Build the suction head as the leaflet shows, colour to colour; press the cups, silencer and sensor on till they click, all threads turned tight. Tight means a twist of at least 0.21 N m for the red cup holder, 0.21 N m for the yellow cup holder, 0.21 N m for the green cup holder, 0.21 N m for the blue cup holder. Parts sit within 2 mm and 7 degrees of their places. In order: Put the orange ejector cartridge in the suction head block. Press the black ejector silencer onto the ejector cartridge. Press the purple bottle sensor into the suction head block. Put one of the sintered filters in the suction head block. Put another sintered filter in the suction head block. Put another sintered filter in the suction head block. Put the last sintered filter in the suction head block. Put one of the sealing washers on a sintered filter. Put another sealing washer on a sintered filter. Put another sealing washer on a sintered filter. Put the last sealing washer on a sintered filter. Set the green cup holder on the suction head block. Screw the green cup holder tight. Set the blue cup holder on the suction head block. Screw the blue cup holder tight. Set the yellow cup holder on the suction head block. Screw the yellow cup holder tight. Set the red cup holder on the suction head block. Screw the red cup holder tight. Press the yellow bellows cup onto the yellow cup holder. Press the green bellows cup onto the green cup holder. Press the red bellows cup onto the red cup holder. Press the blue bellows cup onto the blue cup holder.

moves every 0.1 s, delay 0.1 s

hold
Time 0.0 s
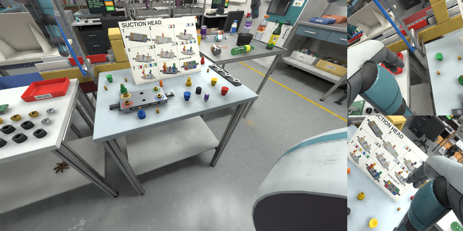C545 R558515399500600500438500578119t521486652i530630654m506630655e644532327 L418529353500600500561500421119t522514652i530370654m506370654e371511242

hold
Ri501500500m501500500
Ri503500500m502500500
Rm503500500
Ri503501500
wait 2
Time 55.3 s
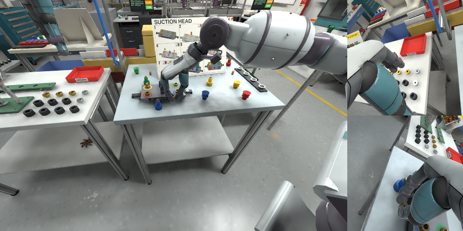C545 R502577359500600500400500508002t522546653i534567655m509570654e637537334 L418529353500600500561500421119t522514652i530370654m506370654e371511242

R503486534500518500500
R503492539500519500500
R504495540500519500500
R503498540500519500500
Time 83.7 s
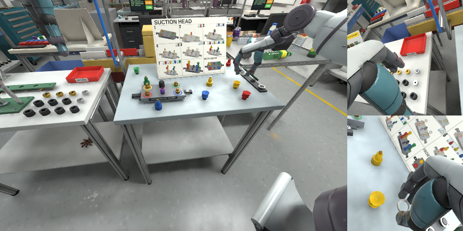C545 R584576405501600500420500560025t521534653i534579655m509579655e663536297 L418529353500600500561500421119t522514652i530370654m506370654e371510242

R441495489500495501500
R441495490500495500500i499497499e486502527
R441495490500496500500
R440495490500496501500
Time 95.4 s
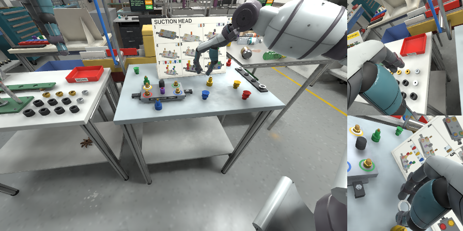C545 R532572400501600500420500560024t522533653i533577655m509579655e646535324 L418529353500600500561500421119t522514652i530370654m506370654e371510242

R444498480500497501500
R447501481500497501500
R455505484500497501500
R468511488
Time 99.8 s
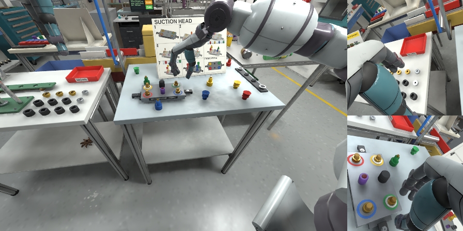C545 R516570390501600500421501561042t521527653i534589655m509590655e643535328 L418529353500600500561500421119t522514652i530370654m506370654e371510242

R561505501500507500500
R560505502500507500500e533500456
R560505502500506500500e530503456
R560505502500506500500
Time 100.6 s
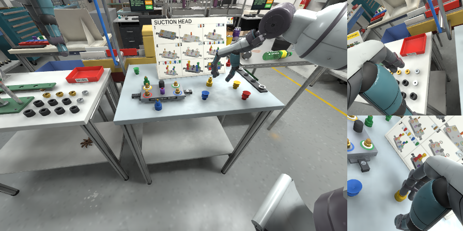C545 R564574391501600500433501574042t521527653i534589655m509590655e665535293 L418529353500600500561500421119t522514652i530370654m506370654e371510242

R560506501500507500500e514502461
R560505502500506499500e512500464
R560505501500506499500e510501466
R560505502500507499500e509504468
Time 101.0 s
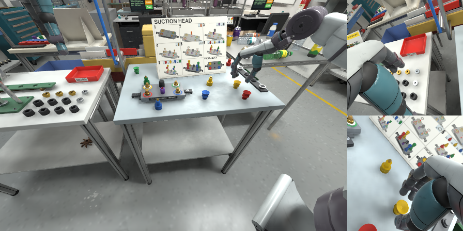C545 R588576391500600500440500580042t521527653i534589655m509590655e670535278 L418528353500600500561500421119t522514652i530370654m506370654e371510242

R556506501500507500500
R549508501500506500500
R537510501500504499500
R523510501
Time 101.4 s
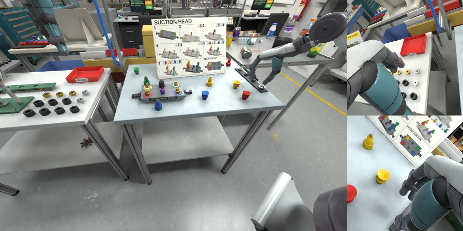C545 R610579392500600500447500585042t521527653i534589655m509590655e672537268 L418529353500600500561500421119t522514652i530370654m506370654e370510242

R512508501500501500500
R505504500500501500500
hold
hold
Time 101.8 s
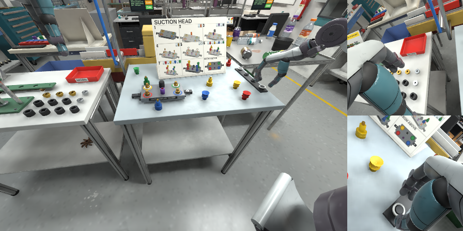C545 R614581392500600500449500586042t521527653i534589655m509590655e672537266 L418529353500600500561500421119t522514652i530370654m506370654e371510242

hold
R500508499e500504499
R500515498
R500516498
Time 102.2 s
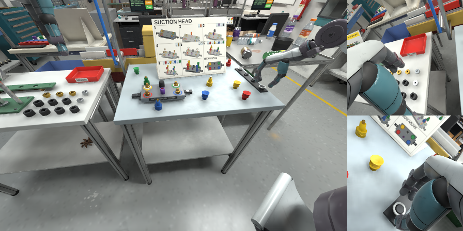C545 R615584392500600500449500586042t521527653i534589655m509590655e672537266 L418529353500600500561500421119t522514652i530370654m506370654e371510242

R500511499
R500506499
hold
R500500500
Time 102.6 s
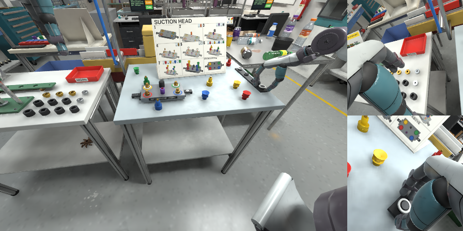C545 R614587391500600500449500586042t521527653i534589655m509590655e672537265 L418529353500600500561500421119t522514652i530370654m506370654e371510242

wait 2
Rt500504500i500496500m500496500
Rt500506500i500494500m500494500
Ri500494500
Rt500505500i500494500m500494500
Rt500504500i500494500m500494500
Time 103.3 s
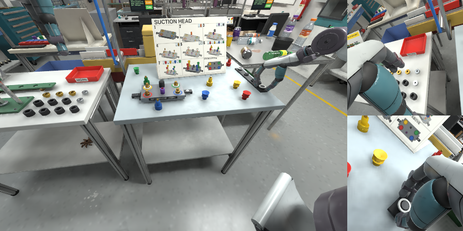C545 R615587391500600500449500586031t521532653i534583655m509584655e672537265 L418529353500600500561500421119t522514652i530370654m506370654e371510242

Rt500504500i500494500m500494500
Rt500501500i500494500m500494500
Rt500502499i500498499m500498499
Rt500507498i499498499m500498498
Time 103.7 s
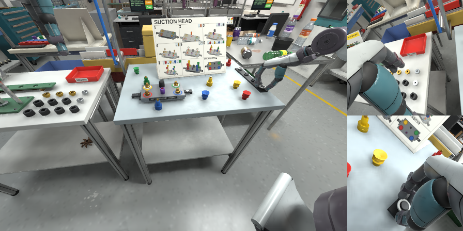C545 R614587391500600500449500586024t521533654i534577655m509578656e673537265 L418529353500600500561500421119t522514652i530370654m506370654e371510242

Rt501508498
R500496500t501508498i499497499m500497499
R500488500t501507499
R493480499500498500500
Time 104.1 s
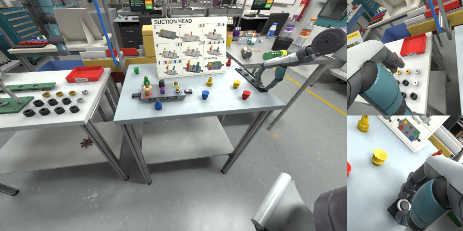C545 R614586391500600500449500586023t521535653i533578655m509579655e672537265 L418529353500600500561500421119t522514652i530370654m506370654e371510242

R480476497500496500500e498501510
R464480495500493500500
R452487493500492500500
R444494492499491500500e495496523
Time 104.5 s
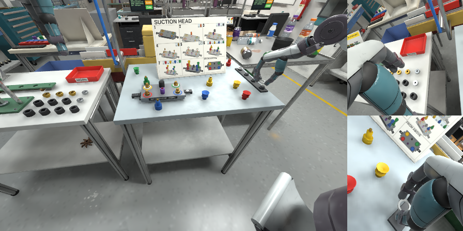C545 R605578390500600501443500582023t521535653i533578655m509579655e672536270 L418529353500600500561500421119t522514652i530370654m506370654e371510242

R441497491499490500500e494498526
R441497492500490500500e492501530
R442497492500490500500e492500530
R442497491500491501500e490500532
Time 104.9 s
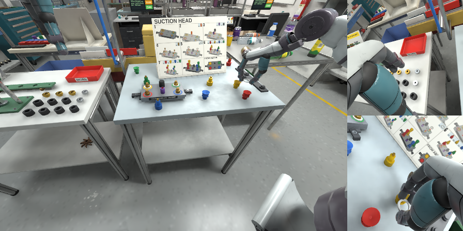C545 R582576386501600500433500574023t522535653i533578655m509579655e669536281 L418528353500600500561500421119t522514652i530370654m506370654e371510242

R442498490500491501500e487499535
R441497491500490501500e487499535
R441497491500490501500e484499538
R442497491499490500500e481499541
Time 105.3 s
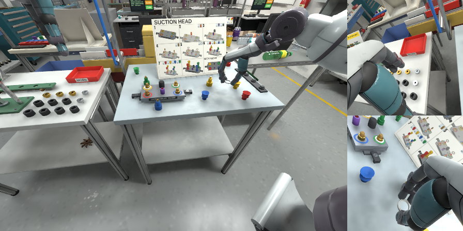C545 R559575383501600500424500565023t522535653i533578655m509579655e664535296 L418529353500600500561500421119t522514652i530370654m506370654e371510242

R442496492500491500500e479500542
R442498491500490500500
R441497491500490501500
R441497491500490501500
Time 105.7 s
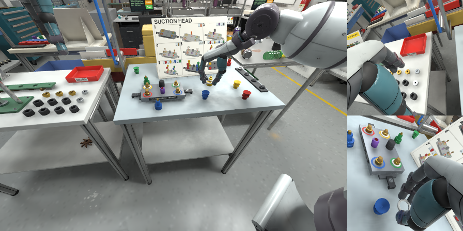C545 R536574379501600500416501554023t522535653i533578655m509579655e654535313 L418528353500600500561500421119t522514652i530370654m506370654e371510242

R442497491500491501500
R442498491500491501500
R442497491500490500500
R441497491500490500500
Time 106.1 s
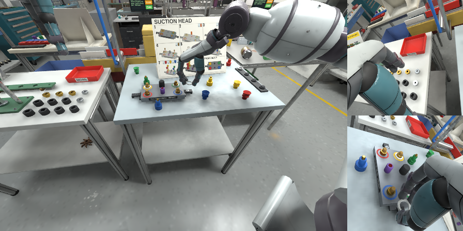C545 R512573376500600500410500543023t522535653i533578655m509579655e640535331 L418528353500600500561500421119t522514652i530370654m506370654e371510242

R441497491500490501500e456497540
R442498491500491501500e455497536
R442497491500491501500e454496534
R446502491500491500500e454502531
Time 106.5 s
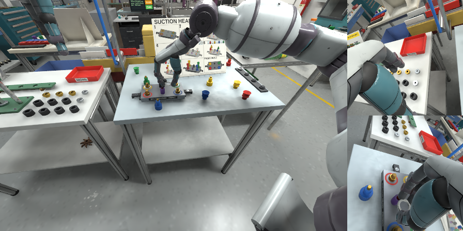C545 R489572372501600500405501530023t522535653i533578655m509579655e622535346 L418529353500600500561500421119t522514652i530370654m506370654e371510242

R454507493501492501500e459501524
R467511495500494501500e474503515
R482514497500497501500e487504507
R493511499
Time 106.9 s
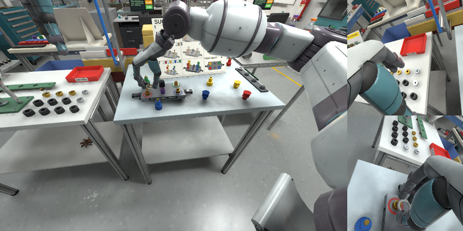C545 R472575370501600499402501520023t522535653i533578655m509579655e609536353 L418529353500600500561500421119t522514652i530370654m506370654e371510242

hold
R500502500
hold
hold
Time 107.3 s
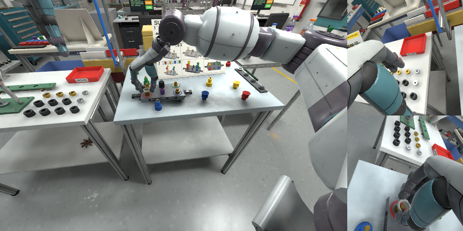C545 R471578370500600500402500520023t522535653i533578655m509579655e609537354 L418529353500600500561500421119t522514652i530370654m506370654e371511242

R500505500
R500510500
R500512500
R500509501
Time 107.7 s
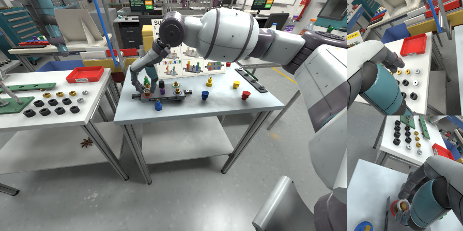C545 R471580370500600500402500520023t522535653i533578655m509579655e609538354 L418529353500600500561500421119t522514652i530370654m506370654e371511242

R500506500
hold
hold
hold
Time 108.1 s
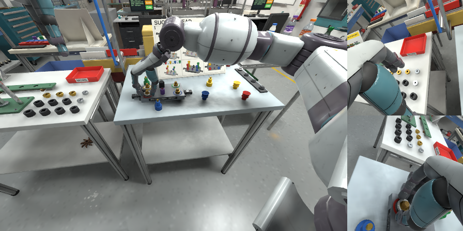C545 R471582370500600500402500520023t522535653i533578655m509579655e609539354 L418529353500600500561500421119t522514652i530370654m506370654e371510242

Rt500503499i500499499m500498499
Rt499500500i500499500m500499500
Rt500499500i500501500m500501500
hold
Rt500499500i500502500m500502500
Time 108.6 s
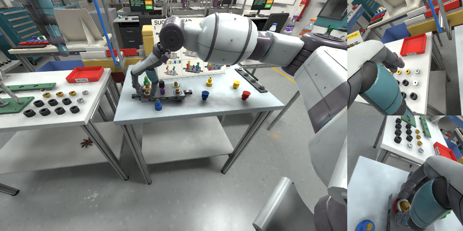C545 R471582370500600500402500520026t521533654i534579655m509580655e609539354 L418529353500600500561500421119t522514652i530370654m506370654e371510242

Rt500499500
Rt500495500i500505500m500506500
Rt500493500i500509500m500508500
Rm500507500
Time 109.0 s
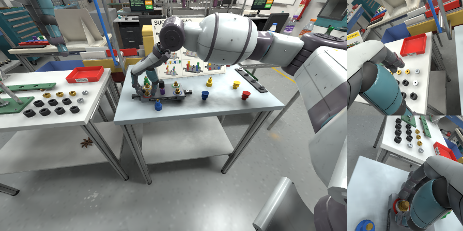C545 R471582370500600500402500520032t521530654i534582655m509584655e609539354 L418529353500600500561500421119t522514652i530370654m506370654e371510242

Rt500497500
hold
hold
R499495500
R499487500
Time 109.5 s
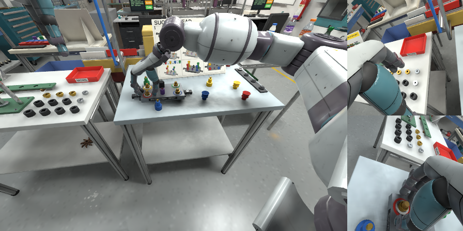C545 R471582370500600500402500520042t521526653i534589655m509589655e609539354 L418529353500600500561500421119t522514652i530370654m506370654e371510242

R504477502500501500500
R513470506500503500500
R527472512500506500500
R542483518500508500500
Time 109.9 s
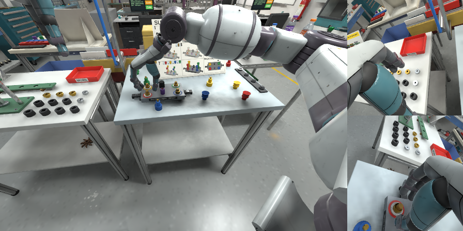C545 R474572371500600500403500523043t521526653i534589655m509589655e613536352 L418529353500600500561500421119t522514652i530370654m506370654e371510242

R552495522500510500500
R556500524500510500500
R556502524500510499500
R555502524500510499500
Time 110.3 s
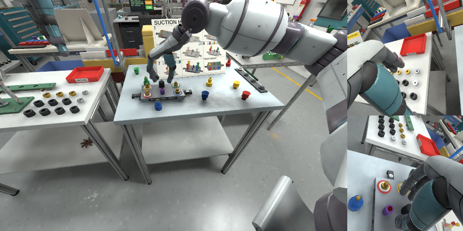C545 R494570380499600500406499535043t521526653i534589655m509589655e629536341 L418529353500600500561500421119t522514652i530370654m506370654e370511242

R554502524500510499500
R555502524500510500500
R555503524500510500500
R555502524500510500500e528500471
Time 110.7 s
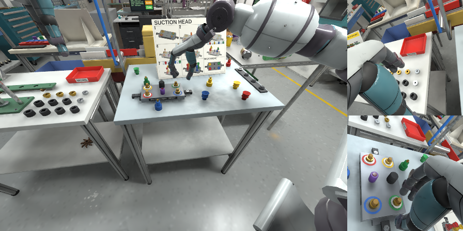C545 R516571389500600500412500548043t521526653i534589655m509589655e642535328 L418529353500600500561500421119t522514652i530370654m506370654e371511242

R555502524500510499500e524502473
R555503524500510499500e522503474
R555502523500510499500e521501474
R556502523500510500500e518500475
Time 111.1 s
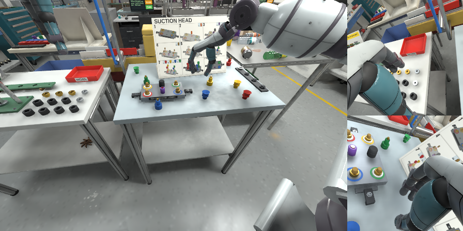C545 R538570398500600500420500560043t521526653i534589655m509589655e651535317 L419528353500600500561500421119t522514652i530370654m506370654e371510242

R555502523500510500500e516500477
R555503524500510499500e513500480
R554503524500510499500e512500481
R555502524500510499500e511500482
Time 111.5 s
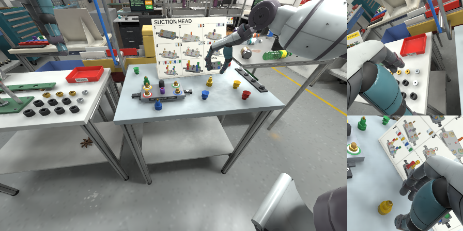C545 R560572408500600500429500570043t521526653i534589655m509589655e657535309 L418529353500600500561500421119t522514652i530370654m506370654e371510242

R555502524501510499500e508500486
R554502526501510499500e507501488
R551504529500510500500e503502495
R548505534500510500500
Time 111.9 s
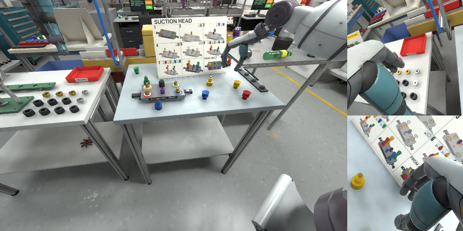C545 R582573418500600500439500579043t521526653i534589655m509589655e659536304 L418529353500600500561500421119t522514652i530370654m506370654e371510242

R544508539500510499500
R539509544501510499500
R532510544501510499500
R526511539501508499500
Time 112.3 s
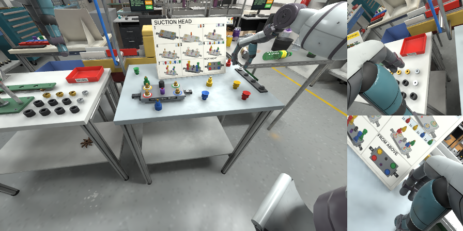C545 R599576434499600499450500587043t521526653i534589655m509589655e656535310 L418529353500600500561500421119t522514652i530370654m506370654e371510242

R519511530501506499500
R512512519501504499500
R505509510
R501505504501501499500
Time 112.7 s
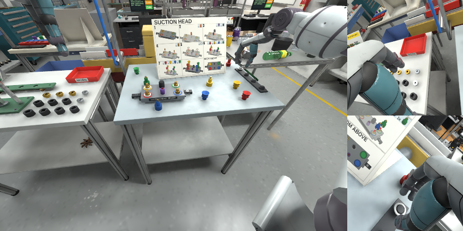C545 R606581444500600499457501590043t521526653i534589655m509589655e653535315 L418529353500600500561500421119t522514652i530370654m506370654e371510242

hold
R499500500
hold
R500501500
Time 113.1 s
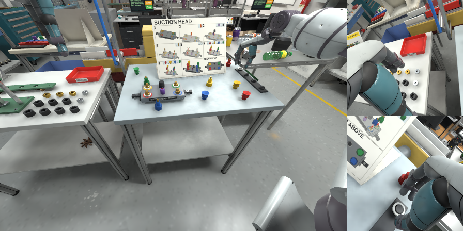C545 R606582445500600500458500591043t521526653i534589655m509589655e653535315 L418529353500600500561500421119t522514652i530370654m506370654e371510242

R501507499
R501514498e502504498
R501516499
R500512500
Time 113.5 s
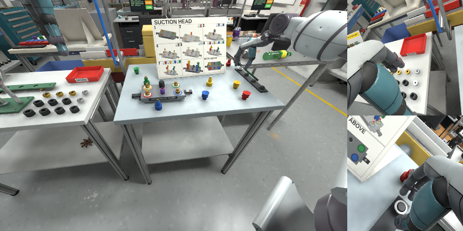C545 R607585445500600500458500591043t521526654i534589655m509589655e653536314 L418529353500600500561500421119t522514652i530370654m506370654e371510242

R500506500
hold
hold
Rt500501500
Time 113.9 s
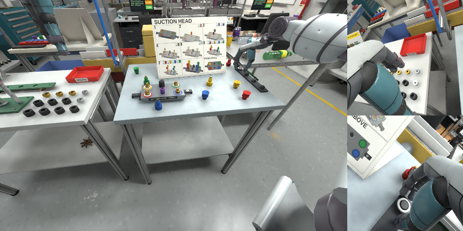C545 R607587444500600500458500591042t521526653i534589655m509589655e653536314 L418529353500600500561500421119t522514652i530370654m506370654e371510242

hold
Rt500506500i500496500m500495500
Rt500506500i500495500m500494500
Rt500506500i500495500m500494500
Rt500505500i500494500m500494500
Rt500505500i500495500m500494500
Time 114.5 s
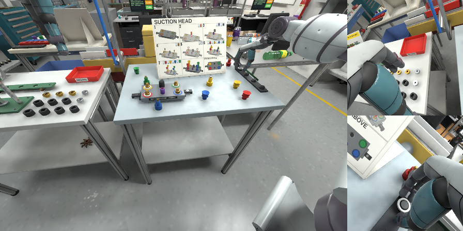C545 R607587444500600500458500591031t521532654i534584655m509583655e653536314 L418529353500600500561500421119t522514652i530370654m506370654e371510242

Rt500505500i500494500m500494500
Rt500501500i500494500m500494500
Rt500503499i500499500m500498499
Rt501507498i499498499m500497498
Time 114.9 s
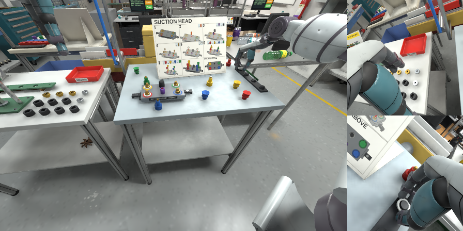C545 R607587445500600500458500591024t521534654i534579655m509578656e653536314 L418529353500600500561500421119t522514652i530370654m506370654e371510242

Rt501509498
R500496500t501509498i499497499m500496498
R500488500i500496499
R495480493500498500500
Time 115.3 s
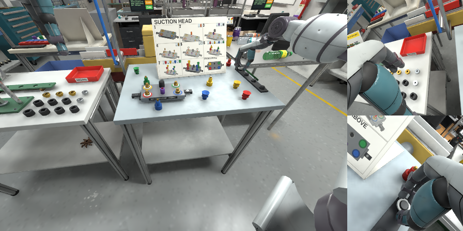C545 R607586444500600500458500591023t521535653i533579655m509578655e653536314 L418529353500600500561500421119t522514652i530370654m506370654e371510242

R486476481500496500500
R474477469500493500500
R464482464500492500500
R457489463500491500500e507501489
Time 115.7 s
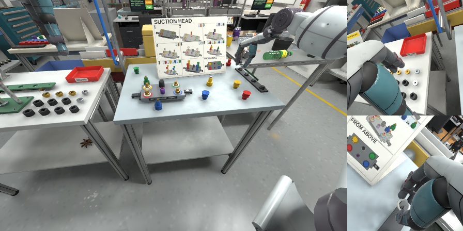C545 R600577436501600500452500588023t521535653i534579655m509578655e657535309 L418529353500600500561500421119t522514652i530370654m506370654e371510242

R452494465499491501500e504501493
R450497467499490501500e502502497
R449498468499490501500e500501500
R449497468499490501500e499501502
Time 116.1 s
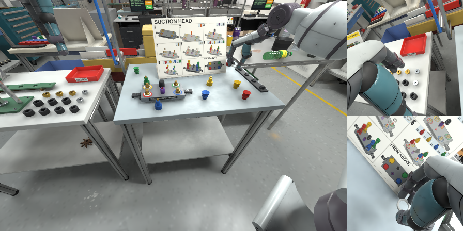C545 R581575422501600501441500581023t522535653i534579655m509578655e658535307 L418529353500600500561500421119t522514652i530370654m506370654e371510242

R449498467499491500500e497499505
R449497468499491500500e496500507
R449497468499491500500e494500510
R450497468499490501500e493502512
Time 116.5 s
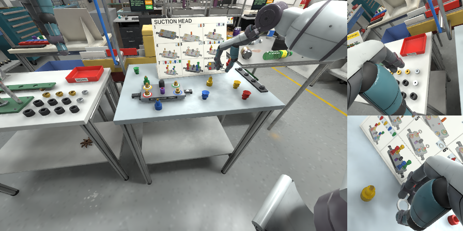C545 R561573410501600501432500573023t522535653i534579655m509578655e656535310 L418528353500600500561500421119t522514652i530370654m506370654e371510242

R449497468499490501500
R449497468499491501500
R449498468499491500500
R450498468500491500500
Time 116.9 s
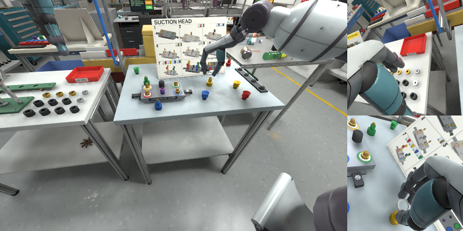C545 R541573397501600500423500564023t522535653i534579655m509578655e652535316 L418529353500600500561500421119t522514652i530370654m506370654e371510242

R450498468500491501500
R450497468499491501500
R450498468499490501500
R453502470499491500500
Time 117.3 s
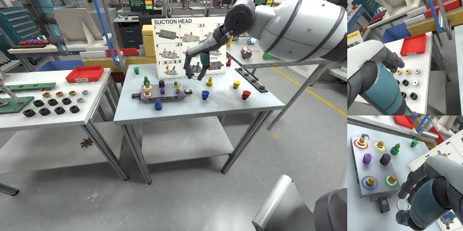C545 R521572384501600500415500553023t522535653i534579655m509578655e644535326 L418529353500600500561500421119t522514652i530370654m506370654e371510242

R460506475500493500500
R471511482500495501500
R484514490500497501500
R494512495
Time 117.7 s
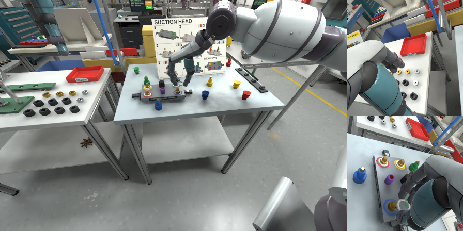C545 R507574375500600501411500545023t522535653i534579655m509578655e639536332 L418529353500600500561500421119t522514652i530370654m506370654e371510242

hold
R500502500
hold
hold
